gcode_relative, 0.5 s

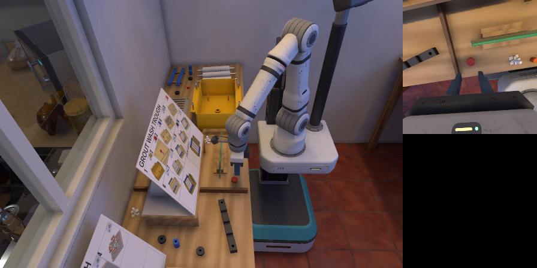R 301 -244 97, 0 1 -100, -100 8 0, 39. Base. Camera 1041 -267 964, -73 -11 -67, -8 99 -8

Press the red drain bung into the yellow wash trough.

G91 G1 X-7.6 Y-8.3 Z-20.0 A0.2 B-0.2 C3.6 S38.7
